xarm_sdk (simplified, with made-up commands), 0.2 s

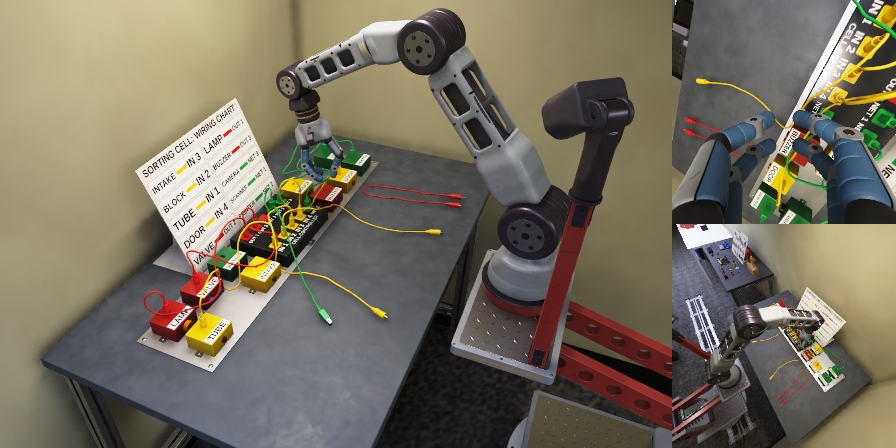R 840 -99 160, -29 1 -96, 86 44 -25, 19, tips 18 -17 146, 18 18 146, -18 17 147, -18 -18 147. Base. Camera 270 1028 930, 35 -72 -60, -91 -42 -2
arm.set_servo_cartesian([839.5, -98.7, 160.3, -165.3, -8.0, 115.0])
arm.set_gripper_position(125)
arm.move_thumb(18.3, -17.0, 146.3)
arm.move_index(18.4, 17.6, 146.4)
arm.move_middle(-18.4, 17.4, 146.7)
arm.move_ring(-18.4, -17.5, 146.6)
base.move(0.0, 0.0, 0.0)

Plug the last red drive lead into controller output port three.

arm.set_servo_cartesian([790.2, -131.3, 162.3, -161.3, -17.3, 123.1])
arm.set_gripper_position(128)
arm.move_thumb(18.3, -17.2, 146.3)
arm.move_index(18.4, 18.0, 146.7)
arm.move_middle(-18.4, 17.8, 146.9)
arm.move_ring(-18.4, -18.0, 146.7)
base.move(0.0, 0.1, 0.0)
